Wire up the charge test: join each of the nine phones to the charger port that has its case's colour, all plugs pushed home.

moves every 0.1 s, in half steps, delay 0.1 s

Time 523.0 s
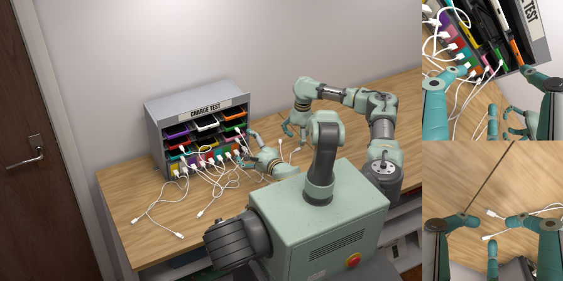C541 R574798592500600500416500446048t500468633i528516632m473516632e625728545 L525775555460524589489403522107t500562647i552470647m448469647e499794468

L474482411512560500500
L472482413522560501500
L471482417528558504500
L473486421530554504500
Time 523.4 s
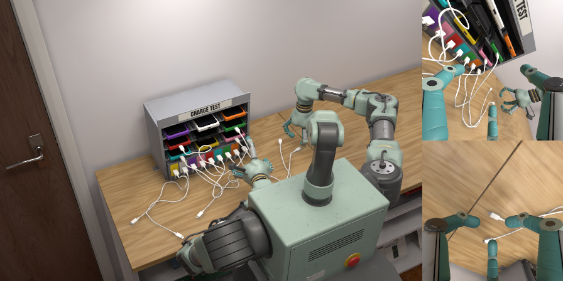C541 R575799593500600500416500445048t500468633i528516632m473516632e626730545 L522772541490518598495402518110t500563647i554468647m446469647e476796459

L477488432528548504500
L482490445524538503500
L489492462516526502500
hold
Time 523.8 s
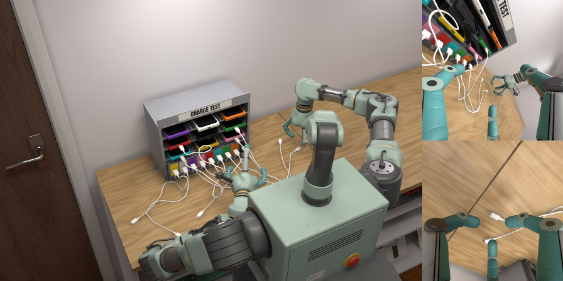C541 R575799593500600500416500446048t500468633i528516632m473516632e626730545 L519770531514504599500400504110t500563647i554468646m446469647e450788449

hold
hold
L498498498
hold
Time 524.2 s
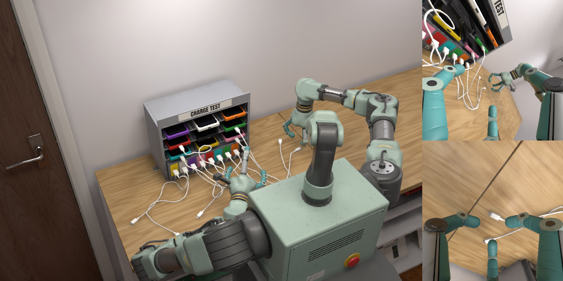C541 R575799593500600500416500446048t500468633i528516632m473516632e626730545 L519770530518502598501400502110t500563647i554468646m446469647e445786446

hold
R498520498500498500500t500504500i496498500m504498500
R498544498500496500500
R500560498i496498500m504498500
R500562498500496498500t500506500i496498500m504498500
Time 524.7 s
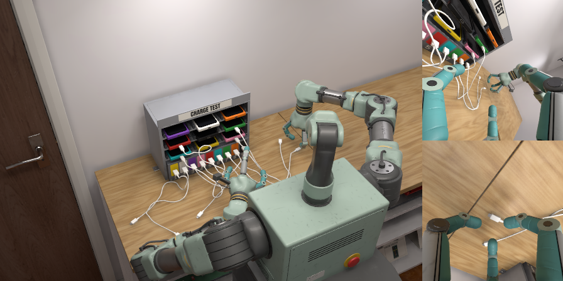C541 R575803593500600500417500445041t500471633i525514632m475514632e626732545 L519770530518502598501400501110t500563647i554468646m446469647e445786446

R500548498i496498500m504498500
R499536496t500505500i496498500m504498500
R499522496t500503500i496498500m504498500
R499514496500500500500t500503500i496497500m504498500
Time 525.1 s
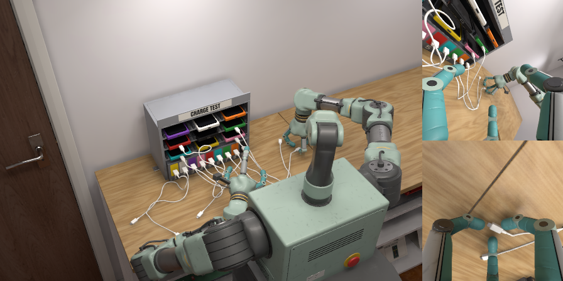C541 R575811593501600500418500443031t500477633i520512632m480512632e624737545 L519770530518502598501400502110t500563647i554468646m446469647e445786446

Rt500503500i496497500m504498500
Rt500503500i496497500m504497500
Rt500503500i496498500m504497500
Rt500504500i496498500m504498500
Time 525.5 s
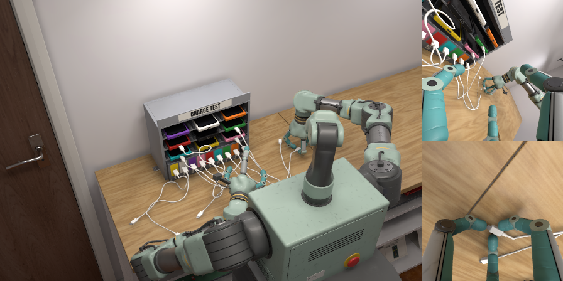C541 R575813593500600500418500443022t500480632i516509632m484509632e624738545 L519770530518502598501400501110t500563647i554468646m446469647e445786446

R500498498i496498500m504498500
Rt500504500i496498500m504498500
Rt500500499i499499499m501499499
Rt500502498i496498497m504498497
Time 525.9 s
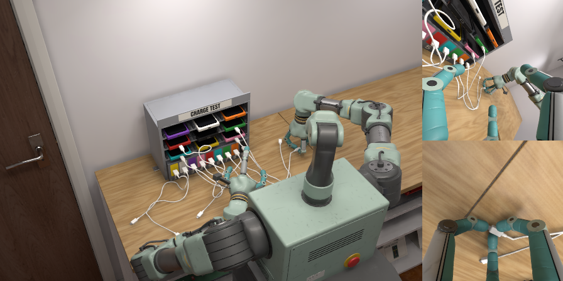C541 R575812593500600500418500443016t500484633i513508633m487508633e623738545 L519770530518502598501400501110t500563647i554468646m446469647e445786446

Rt500504496i493496494m507496494
Rt500505497i492496495m508496495
hold
hold
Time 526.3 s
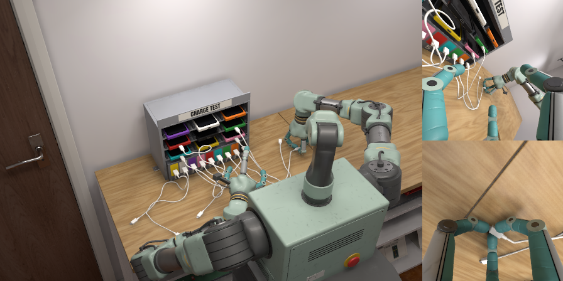C541 R575813593500600500418500443013t500485631i512506631m488506631e623738545 L519770530518502598501400502110t500563647i554468646m446469647e445786446

R501488496 Lt500489500i492504500m507504500
R499474496 Lt500486500i489506500m511506500
R495452493500498500500 Li489506500m511506500
R488432488500494500500 Li490506500m511506500
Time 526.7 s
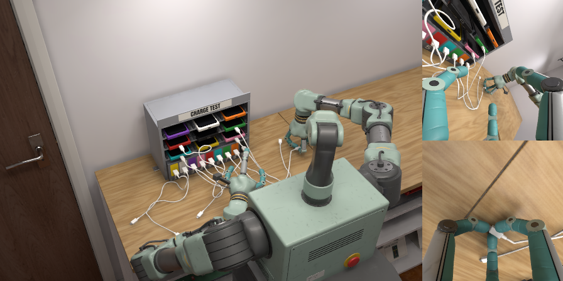C541 R575811593500600500418500443013t500485631i512506631m488506631e624737545 L519770530518502598501400502092t500552647i547472646m453473646e445786446

R470422469500486500500 Li490506500m510506500
R453422451500478500500 Lt500498500i490506500m510506500
R431426432500468500500 Lt500494500i490506500m510506500
R415432417500460500500 Lt500488500i490506500m510506500
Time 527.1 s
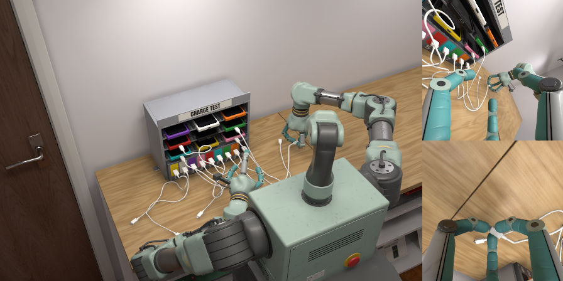C541 R570800589500600500422500437013t500485631i512506631m488506631e625732545 L519770530518502598501400501072t500548647i536479647m464479647e445786446

R406438408500454500500e460464514 Lt500488500i491505500m505503500
R403440403498452500500 Lt500488500i496503500m504503500
R403440401498452500500 Lt500496499i496503499m505503499
R401440401498452500500 Lt500484494i480512491m522513491
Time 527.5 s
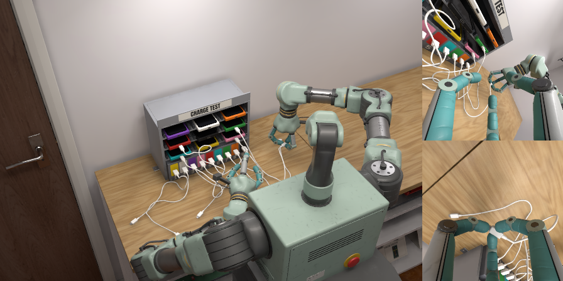C541 R554789573500600500442500418013t500485631i512506631m488506631e619725547 L518770530518502598501400502049t500534647i527484646m472484646e445786446

R401442401498452500500 L508502501t500495499i495503499m505503499
R403442403500452500500 L516508504t500484495i483509493m516509493
R406444406500454500500 L525516508t500504503i510494504m490494504
R413448413498458502500 L531520510
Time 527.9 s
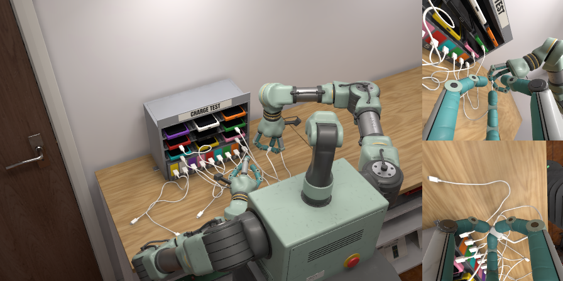C541 R540782560501600500462500407013t500485631i512506631m488506631e611720549 L520771531518501598501400501021t500522643i514492642m485492642e446787447

R429456429498466502500 L533522511
R449468448498474500500 L529518510t500504501
R470480467 L521510507
R486490484500492500500
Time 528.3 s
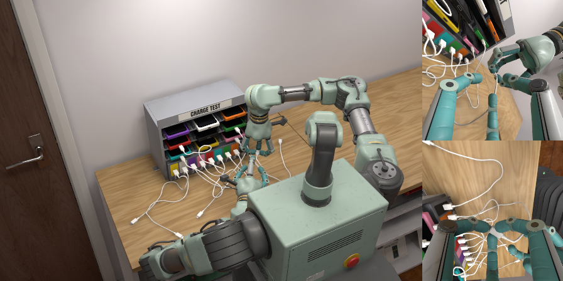C541 R529775549501600499480499402013t500485631i512506631m488506631e600715549 L524774533518501598500400501043t500530646i525485646m475485646e451789448

Ri492498496m507498496
hold
L500498498
hold
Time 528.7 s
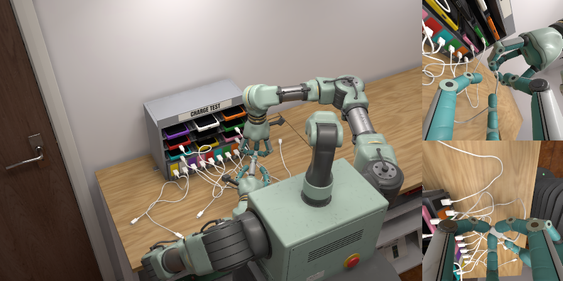C541 R528775548500600499482499402013t500485631i512506631m488506631e598715549 L525775533518502598501400501044t500530646i526485646m475485646e452790449

hold
hold
hold
R502498498
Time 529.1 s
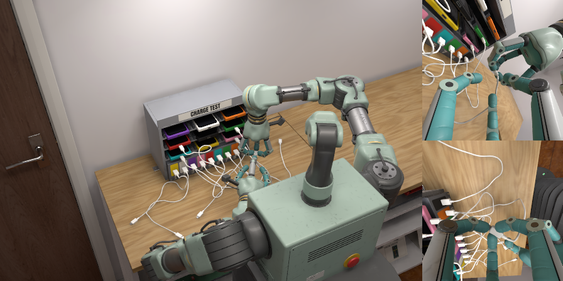C541 R528775548500600499482499402013t500485631i512506631m488506631e598715549 L525775533518502598501400502044t500530646i526485646m475485646e452790449

hold
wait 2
L500496500498500500500
L502490514486498502500t500495500i497502500m503502500
L506484531473498506500
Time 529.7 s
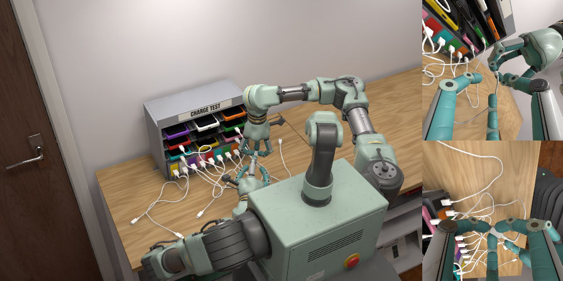C541 R528775548500600499482499402013t500485631i512506631m488506631e598715549 L525775533518502598501400502044t500530646i526485646m474485646e452790449

L510482544468500510500i497502500m503502500
L513486548468502510500t500495500i497502500m504502500
L510494542t500495500i497502500m504502500
L508496531i497502500m504502500
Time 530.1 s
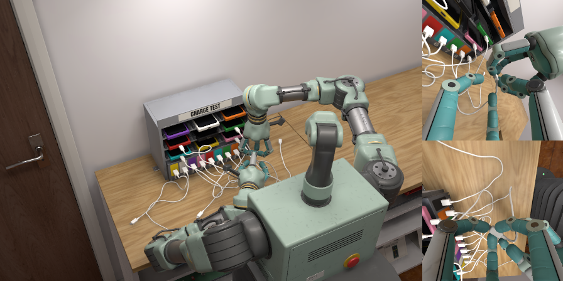C541 R528775549500600499482499402012t500485631i512506631m488506631e598715549 L526774539518517597504401516035t500525646i523487646m477487646e454786458

Rt500502499i492498495m508498495 L505500519t500495500i496502500m503502500
L504500513t500495500m503502500
Li496502500m503502500
Lt500495500i496502500m503502500
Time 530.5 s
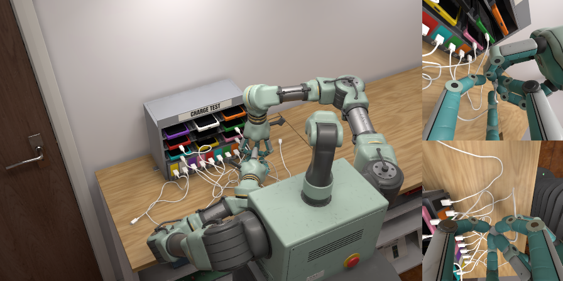C541 R528775548500600499482499402013t500485631i512506631m488506631e598715549 L527774544518522596505402521024t500518646i518489646m482489646e456784463

Lt500495500m503502500
Lt500501500i496502500m504502500
Li496502500m504503500
Li496502500m504503500
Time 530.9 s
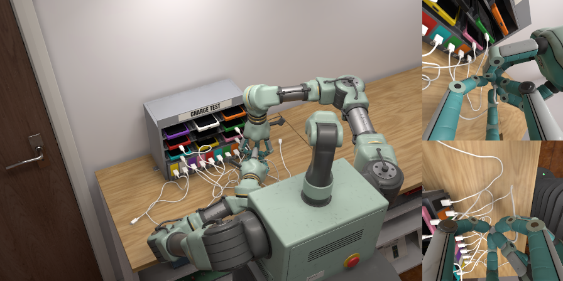C541 R528775549500600499482499402013t500485631i512506631m488506631e598715549 L527774544518521596505402521018t500515647i515491646m485491646e456784463

Li501500500m504503500
Lm504503500
Lm505503500
Lt500495498i493504497m506504496
Lt500483492i478513487m520512486
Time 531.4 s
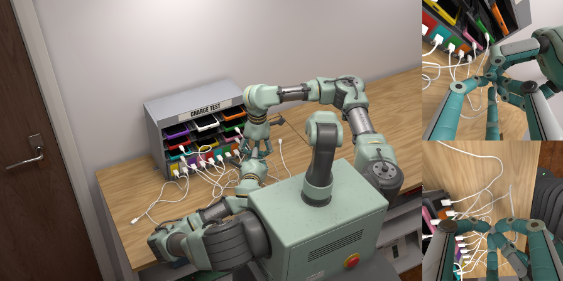C541 R528775549500600499482499402012t500485631i512506631m488506631e598715549 L528774544518522596505402521014t500517647i514492646m490494647e456784463

Lt500471482i465520471m532519469
Lt500468478i467520467m532520466
Li469519470m531519469
Li469519469m531520468
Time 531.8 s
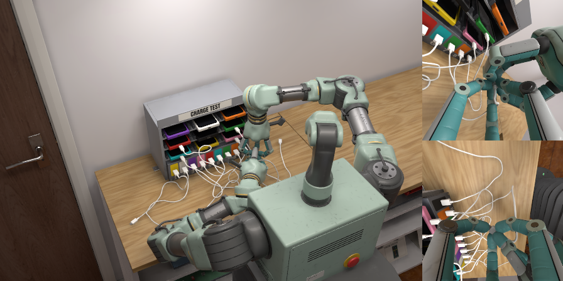C541 R528775548500600499482499402013t500485631i512506631m488506631e598715549 L527774544518522596505402521002t500513645i505495643m496496643e456784463

Rt500501500i496499498m504499498 Lt500470478i469520468m531520467
Rt500499500i499500500m500499500 Lt500469478i468520467m532520466
Rt500498500i501501500m499501500 Lt500469477i468520466m532521465
Rt500497500i502502500m498501500 Lt500468477i467521465m533521464
Rt500496500i503502500m497502500 Lt500468476i467521464m533521463
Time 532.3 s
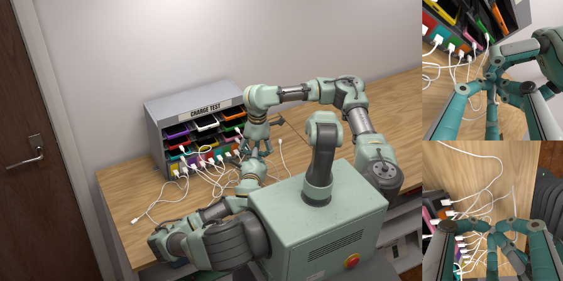C541 R528775548500600499482499402014t500484631i513507632m487506632e598715549 L527774544518522596505402521002t500513645i505495643m496495643e456784463

Rt500491500i508505500m491505500 Lt500467475i466521463m534522461
Rt500486501i514508501m487508501
Ri512507501
Rm493505501
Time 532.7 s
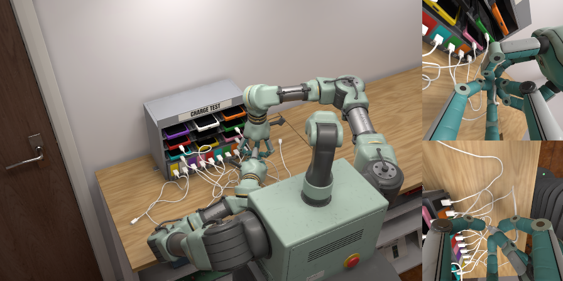C541 R528775549500600499482499402032t500475632i520511632m480511632e598715549 L527774544518521596505402521002t500513645i505495643m496495643e456784463

Ri503502500
R502492500
R504484503
R516472512
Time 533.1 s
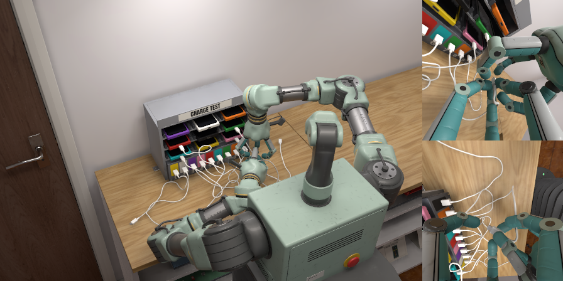C541 R528775549500600499482499402048t500468632i528516633m473516633e598715549 L527774544518522596505402521002t500513645i505495643m496495643e456784463

R533462523500502500500
R554458534500510500500 L500494502500496500500
R570460544500524500500 L497490510502488500500
R572462549500546500500 L495480523506476501500
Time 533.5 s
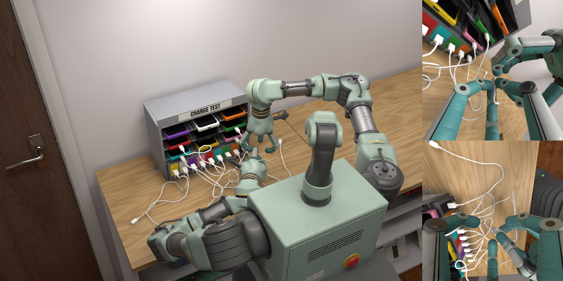C541 R532770552500600499481499402048t500468632i528516633m473516633e602712549 L527774544518521596505402521002t500513645i505495643m496495643e456784463

R563462552502570500500 L490470539510460499500
R549460552502588500500 L488462553514448500500
R537460552502598500500 L485456561516438500500
R531460551500602500500 L482454566516436500500
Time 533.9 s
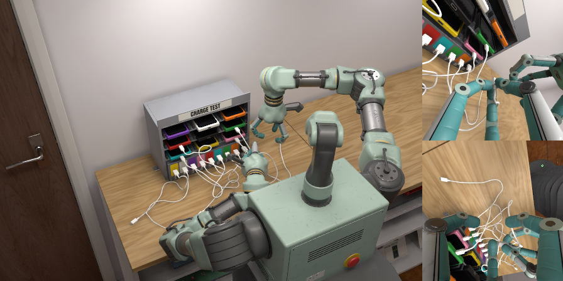C541 R543765560500600499452499413048t500468632i528516633m473516633e612706547 L526770550501517598502402517002t500513645i505495643m496495643e466788466

R529462549500598500500 L480454568516438500500
R525466540502586498500 L476462569512448500500
R518472529502566498500 L474472567510462499500
R510482518502542498500 L473480559506476501500
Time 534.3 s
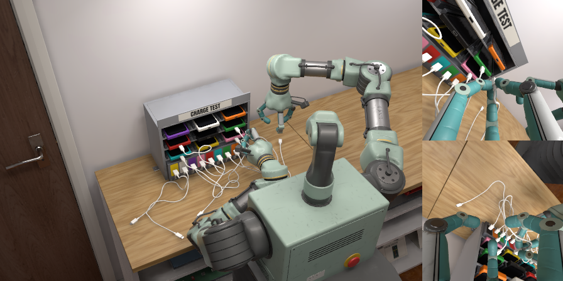C541 R548759568499600499414499449048t500468632i528516633m473516633e614700546 L522764561468509594498400509002t500513645i505495643m496495643e486788473

R503488507500522500500 L477488547
L482492530
L490496515
hold
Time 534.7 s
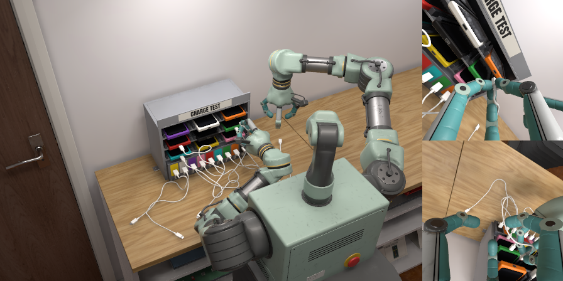C541 R549757571500600500406500466048t500468632i528516633m473516633e614697545 L518761570458507591498400506002t500513645i505495643m496495643e490785478

hold
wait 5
R497498495
hold
hold
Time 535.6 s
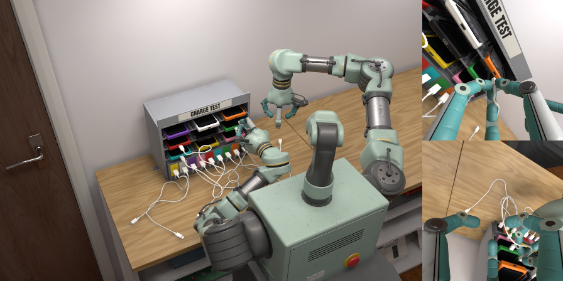C541 R549757571500600500406500466048t500468632i528516633m473516633e615697545 L518761571459507591498400506002t500513645i505495643m496495643e490784479

hold
L498496498
L495496505498498498500
L492496515e498482514
L489496521
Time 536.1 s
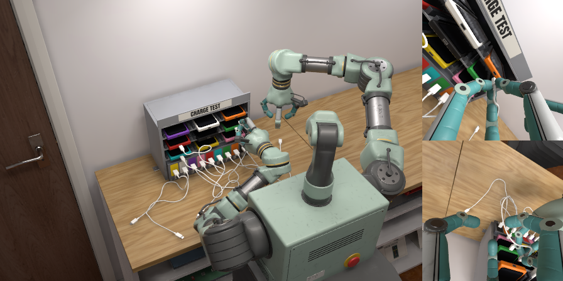C541 R549757571500600500406500466048t500468632i528516633m473516633e614697545 L517761571458507591497400507002t500513645i505495643m496495643e490784479

L489496523
L489498519
L490498515
L490496515
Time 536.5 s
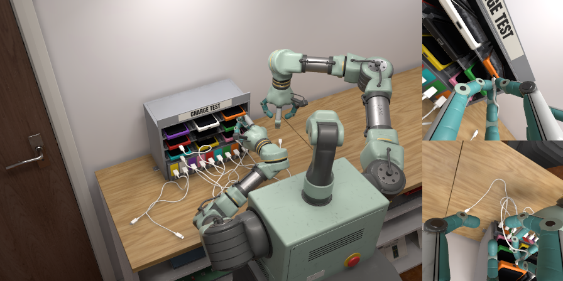C541 R549757571500600500406500466048t500468632i528516633m473516633e614697545 L516761575458508590497400507002t500513645i505495643m496495643e489781481

L488496516
L485496518
L483496522
R498498500 L480498527t500468476
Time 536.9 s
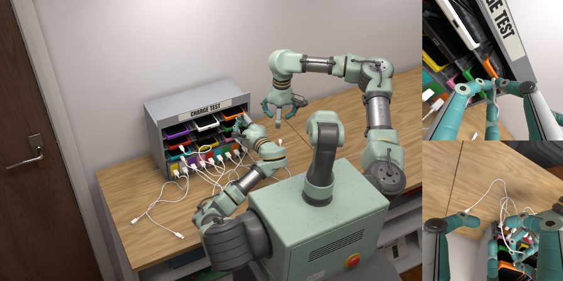C541 R549757570500600500406500466048t500468632i528516633m473516633e614697545 L515761576458508590497400507002t500512644i505495643m496495643e488780482

L477498531
L476498529
L478498523
L489498507m534523461
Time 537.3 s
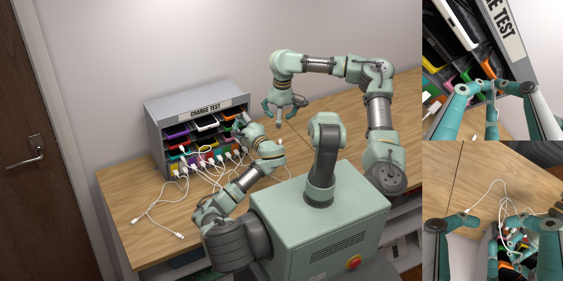C541 R549757570500600500406500466048t500468632i528516633m473516633e614697545 L514761579458508591496400507002t500511643i505494643m496494643e488778483

L494500497504498503500
L497500492506498503500
L500502488506498503500
L500500486
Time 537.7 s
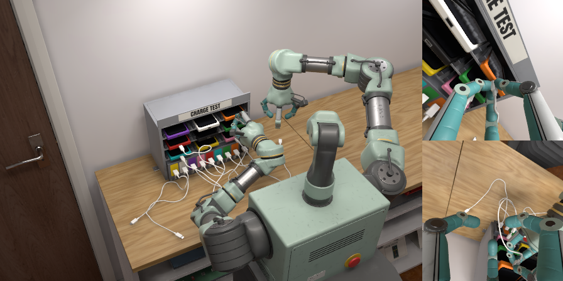C541 R549757571500600500406500466048t500468632i528516633m473516633e614697545 L514761579458507591497400506002t500511643i505494643m496494643e487779483

hold
L501500490502500500500
hold
hold
